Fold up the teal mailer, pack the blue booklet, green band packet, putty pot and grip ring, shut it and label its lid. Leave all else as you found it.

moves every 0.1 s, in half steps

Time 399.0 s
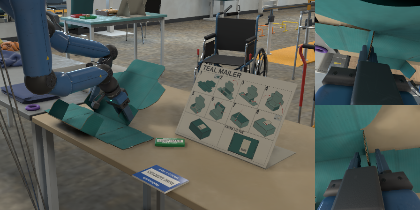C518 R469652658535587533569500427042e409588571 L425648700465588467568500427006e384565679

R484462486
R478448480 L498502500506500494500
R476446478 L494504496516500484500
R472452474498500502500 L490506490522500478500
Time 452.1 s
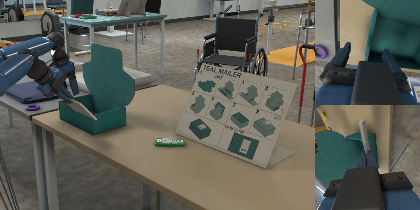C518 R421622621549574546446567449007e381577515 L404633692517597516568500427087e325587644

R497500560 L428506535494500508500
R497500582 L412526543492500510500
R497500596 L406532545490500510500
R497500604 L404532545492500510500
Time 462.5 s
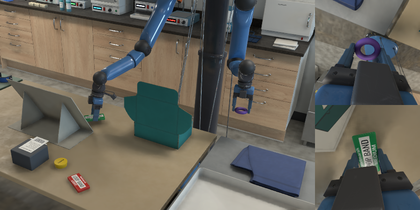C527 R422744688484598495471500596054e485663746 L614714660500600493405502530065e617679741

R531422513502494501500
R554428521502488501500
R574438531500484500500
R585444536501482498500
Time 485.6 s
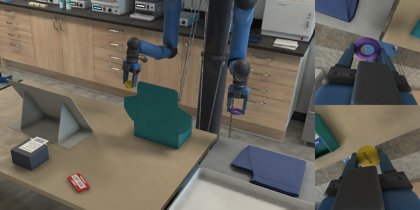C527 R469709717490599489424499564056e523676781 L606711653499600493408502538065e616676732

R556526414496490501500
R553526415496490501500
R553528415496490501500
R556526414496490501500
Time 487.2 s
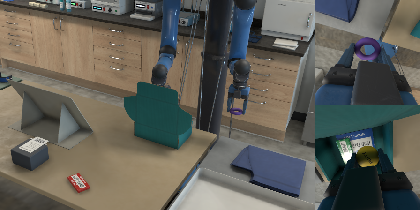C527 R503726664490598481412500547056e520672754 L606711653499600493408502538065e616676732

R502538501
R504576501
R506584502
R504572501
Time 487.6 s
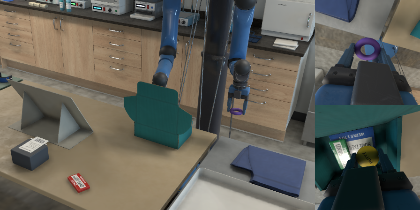C527 R504737664490598482412500547056e520672753 L606711652499600493408502538065e616676732

R501558503
R502542501
R502522501
hold
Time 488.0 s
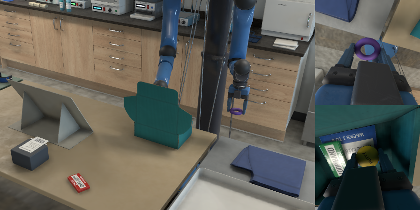C527 R504748664490598481412500547056e520671752 L606711653499600493408502538065e616676732

hold
hold
R498500499500500500500
hold
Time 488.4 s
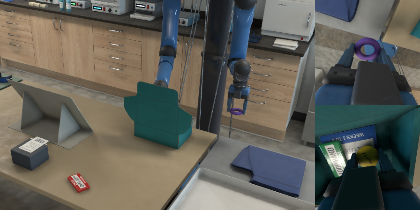C527 R504748664489597480412500547056e520671752 L606711653499600493408502538065e616676732

hold
R500500500
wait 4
R500500500500500500532
hold
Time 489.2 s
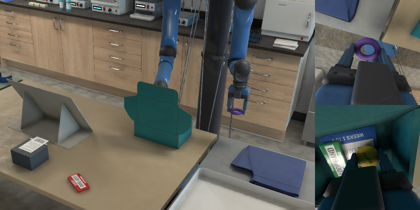C527 R504748664489597480412500547057e520671752 L606711652499600493408502538065e616676732

hold
hold
hold
hold
hold
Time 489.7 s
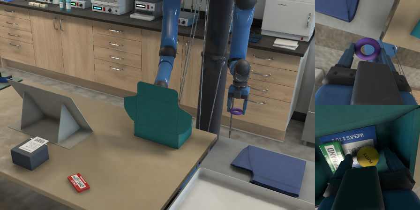C527 R504748664489597480412500547088e520671752 L606711652499600493408502538065e616676732

R501480503503500499500 L472504501
R501452504 L429514502502502501500
R500430506503500499500 L401520503503504499500
R497416508 L395520503502504501500
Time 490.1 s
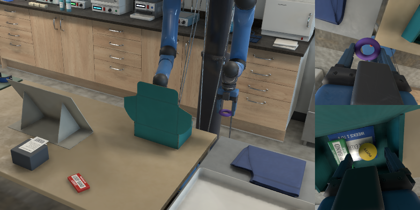C527 R504736664490598482412500547088e521672754 L590714653500600495408502540065e617676729

R488424523503502499500 L393520502504504501500
R477444547503504497500 L395520503504504501500
R465464570505506498500 L395520503502504501500
R457478586505508498500 L395520503501504503500
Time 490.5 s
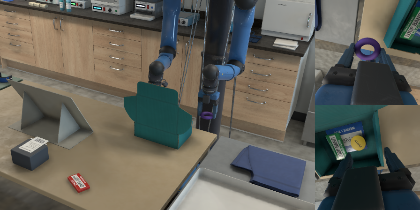C527 R498725676491598484413500550088e520674761 L567719653500600496410502543065e613676721

R452486593505508498500 L395518503504504501500
R451486595506508496500 L393518502504504501500
R451486595508510496500 L395520503502504501500
R453486596507510498500 L395520503502504501500
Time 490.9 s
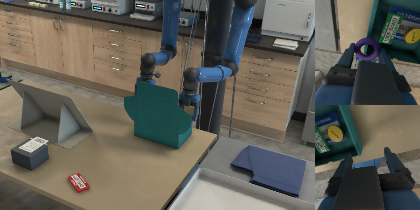C527 R488722696493599488417501556088e521676775 L544724654501600498411501545065e602675711

R454488594505508498500 L396520501504504501500
R453488596505508498500 L396518501
R453486596507510498500 L423512502501502503500
R453486596508510496500 L465504502
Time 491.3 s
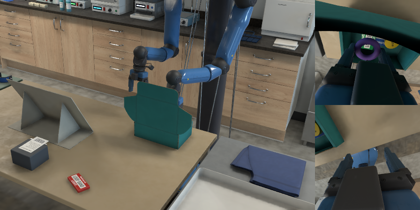C527 R478718717494600492421500561088e526676785 L525727655500600500412500547065e589670704

R453486596508508496500
R454484594507508498500
R454484594507510498500
R453486596507510498500 L500500500
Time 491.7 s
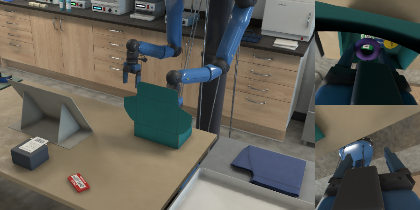C527 R469715735496600496424500565088e530676787 L525727655499600500412499547065e589670704

R464492572505506498500 L498500499
R484498533
hold
hold
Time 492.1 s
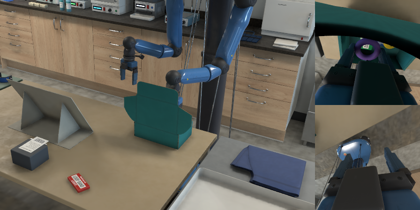C527 R464714744498600498426500567088e531676787 L525727655500600500412500547065e589670704

hold
hold
L501532498
L501566496
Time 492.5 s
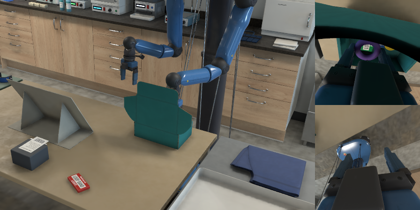C527 R465714744497600498426499567088e531676787 L525732654500600500412500547065e588670703

L501570496500502500500
L499560497
L501548498
L502534501
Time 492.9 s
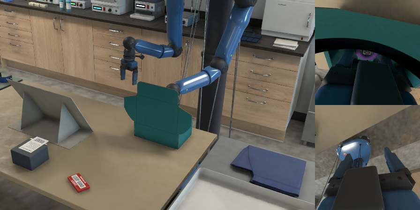C527 R464714744497600498426499567088e531676787 L525745654500600501412500548065e587669702

R499498502 L500518500
hold
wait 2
R500500500500500500460 L502498501500500500522
R500500500500500500460
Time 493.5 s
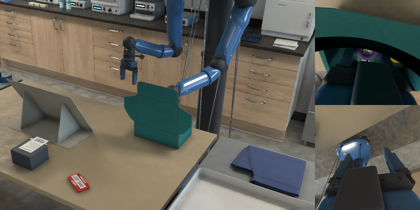C527 R464714744497600498426500567088e531676787 L525746654500600500412500548065e587669702

R500500500500500500460 L500500500
hold
hold
R500500500500500500471
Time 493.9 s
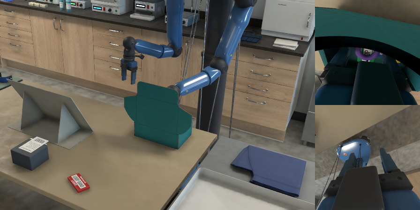C527 R464714744497600498426499567067e531676787 L525746654500600500412500548087e587669702

hold
hold
R502498494500496500500 L500494500
R499494468497478501500 L500466500
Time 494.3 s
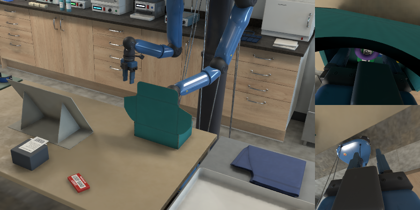C527 R464714744497600498426499567045e531676786 L525746654500600500412500548087e587669702

R494490439494458500500 L502436501
R495488424492450499500 L505416498500504500500
R496488422492448499500 L512410496499510502500
R496490422492446499500 L529414489497524503500
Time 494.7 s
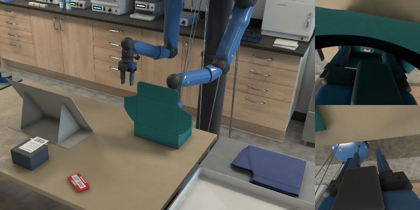C527 R463712728499600492407502536045e523676781 L526729653499600500414499551087e590671704

R495488424492448499500 L548422483495538507500
R497488425492448499500 L557426482495548509500
R498488423492448499500 L560428479495550509500
R497488425492448499500 L562436475495550509500
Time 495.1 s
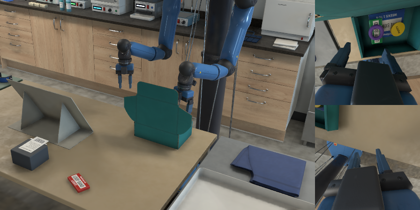C527 R462710711504599487400504497045e514675772 L538712649492600497435497576087e597673706

R495488424492448499500 L562446469495552509500
R495488424492448499500 L566464458495552507500
R497488425492448499500 L569480448496550505500
R497488425492448499500 L572492441495550507500
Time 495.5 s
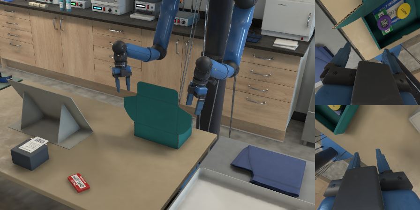C527 R461707695511598485410503458045e506672761 L552704641484599498469497595087e602674705

R497488425492448499500 L573498439495550507500
R496486427492448499500 L566500439494550504500
R496486427492448499500 L550498442494552504500
R496488427492448499500 L514500450495552507500
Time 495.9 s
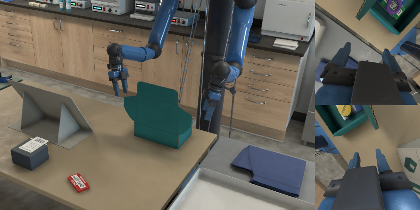C527 R461705678518597485433501425045e498666748 L566703627479598502508500600087e605672697

R497490431492452499500 L476500455498550506500
R496492458494470500500 L441498462498550506500
L423498471500548506500
R499500502 L446498485501530503500
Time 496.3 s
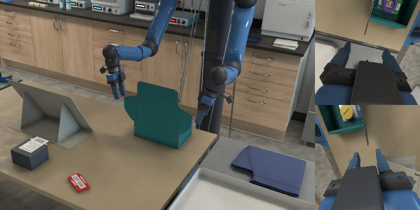C527 R460703668522597486453498412045e494660740 L555704619476597510544502590087e599666685

hold
L499496502497500501500
L504498501
hold
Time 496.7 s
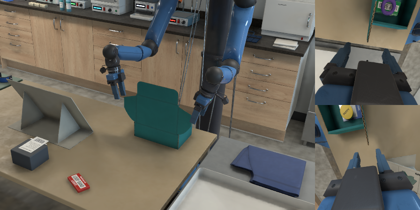C527 R460703669522597486453497412045e494661741 L553703618476597511548502588087e597665683

hold
hold
R499500497 L501500498
hold
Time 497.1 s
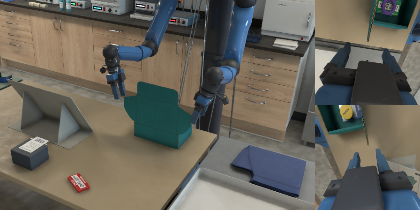C527 R460704669521597486453497412045e494661741 L553703618476597510548502588087e598665683

hold
hold
R518504485 L480504508500498500460
R532508469503498499500 L460510516503498499460
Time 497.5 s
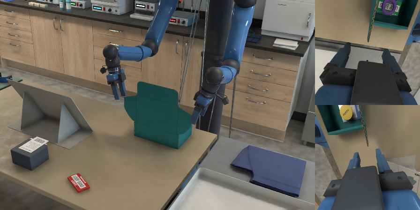C527 R462704667521597486453497412045e494660740 L552704618476597510547502588087e597665684

R537510467 L455512520503498499460
R537510473 L458510517500498500462
R538510477 L464510519
R534508482 L470508519
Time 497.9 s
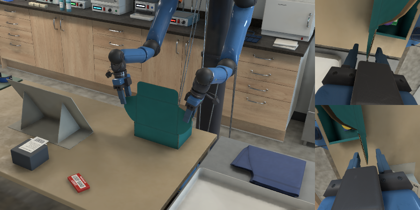C527 R470706661522597487453499412045e497659737 L542706622477597511546501589047e594665685

R522504491 L481504512
hold
hold
hold
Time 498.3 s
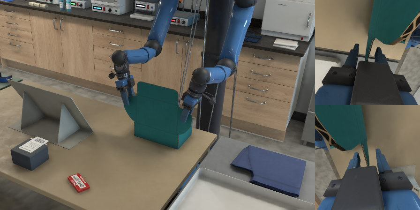C527 R473707659522597487453499412045e498660736 L540707624477597511546501589045e593665686

hold
hold
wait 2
L501498503
R502498501
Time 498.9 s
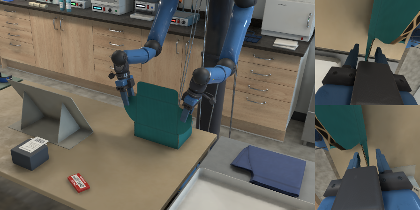C527 R473707659522597487453499412045e498660736 L540707624476597511546502589045e593665686

hold
hold
hold
R500498500500498500460 L500498500500500500460
R500498500500498500460 L500498500500500500460
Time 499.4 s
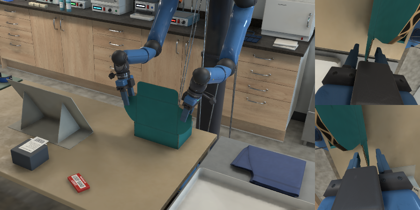C527 R473707659522597487453499411045e498660736 L540707624476597511546501589045e593665686

R500500500500500500460 L500500500500500500460
R500500500500500500465
L500498500500500500460
hold
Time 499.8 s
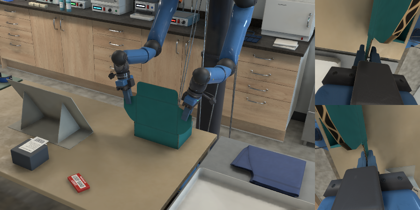C527 R473707659522597487454499411007e498660736 L540707624477597511546501589018e593665686

hold
hold
R502498505498514499500 L502500507500488500500
R509500512496538501500 L505500517497464501500
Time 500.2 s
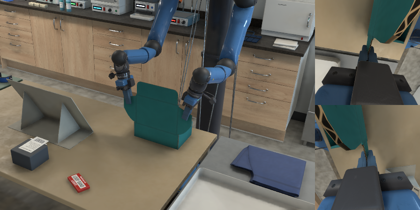C527 R473707659522597487453499412007e499660737 L540707624476597511545501589006e593665686

R515500518494554500500 L507502524496446505500
R518500521494558500500 L508502526496442505500
R520502520494558500500 L504502525496440505500
R520502516492560499500 L500504523496440505500
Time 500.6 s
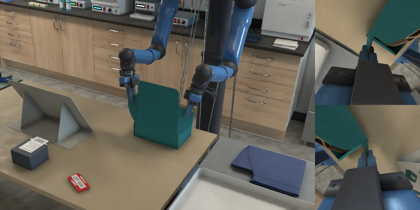C527 R476707664512596474419495441006e506667747 L541707629472596496502505600006e599671697

R519502511492560497500 L498504523497442508500
R522502510492558497500 L498504523497442508500
R523502508492558497500 L496504524497442508500
R523502508492558497500 L494504523499442508500
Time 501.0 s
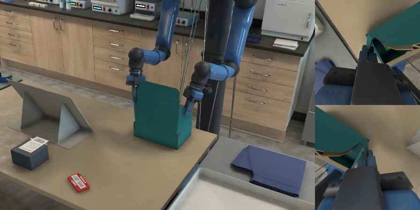C527 R480708666500594466402493482006e513672757 L541707634472594480459507591006e603674708

R521504505493558495500 L493504521499442508500
R523504502491558495500 L489504519499442508500
R521502501491558495500 L490504518499442510500
R522502499491556495500 L488504517499444510500
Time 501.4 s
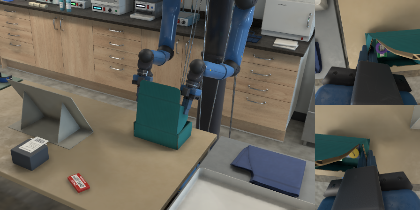C527 R485708667486592463404497527006e518674762 L539708638477592468423503564006e605675714

R521508505484546498500 L493510519490454516500
R521518518469530508500 L501518526477470522500
R522528529460516516500 L511528534463484525500
R521536537454506522500 L518536538457494525500
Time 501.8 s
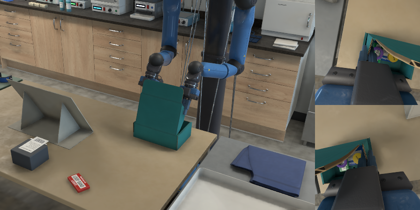C527 R489712669471581449414501551007e523676777 L539712643474581447409498542006e616676724

R517538536453500524500 L520538535455500524500
R511538527456500523500 L517538525456500523500
R508538520461500520500 L512538519460500522500
R505536515466500518500 L508536513468500518500
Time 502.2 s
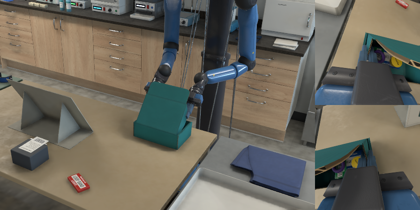C527 R492719676459553426413502550007e526675797 L542719649462553424410497543006e632674734

R504532512472500513500 L507532511473500516500
R504524508478500509500 L506524508479500512500
R504518508485500507500 L504518508486500510500
R502514507487500506500 L504514506488500509500
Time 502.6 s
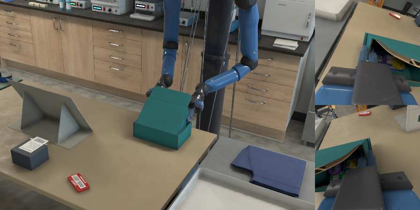C527 R493725677455536418413503549007e526675800 L543725651458536417410496544006e634674734

R502514505487500506500 L502512505487500506500
R503510503 L503508503492500504500
hold
L500500500
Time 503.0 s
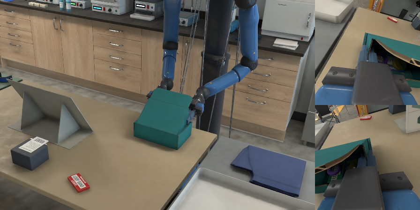C527 R494726678454529416413504549007e525675799 L543726652457530415410496544006e634674733

R500502500500500500500
R500500500
hold
hold
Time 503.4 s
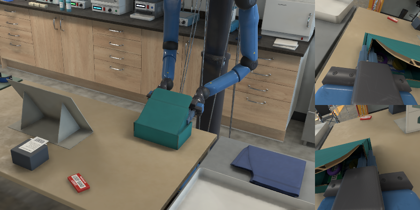C527 R494726678454529416413504549007e525675799 L543726652457530415410496544006e634674733

R500500500500500500540 L500500500499500502512
R500500500500500500540
R500500500500500500540
R500500500501500498540
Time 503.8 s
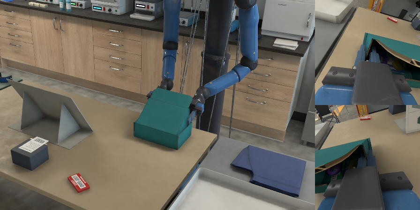C527 R494726678454529416413503549006e525675799 L543726652457530415410495544016e634674733

R500500500501500498540
R500500500500500500534
hold
hold
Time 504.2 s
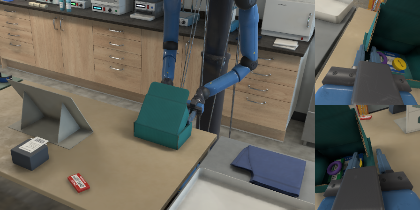C527 R494727678454530416413504549052e526675799 L543727652456529415410495544018e634674733

hold
hold
R501500503 L501498503
R513492524 L512492521501500498500
R527480550 L526484547
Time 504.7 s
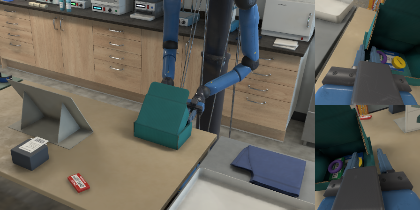C527 R495725681454530416413504549052e525674802 L545725655457530415410496544018e636674733

R536468560504498501500 L537480551503502497500
R541458553506498500500 L542480538506502494500
R535454532510500497500 L538488513514500490500
R528456512510500495500 L531496492519500490500
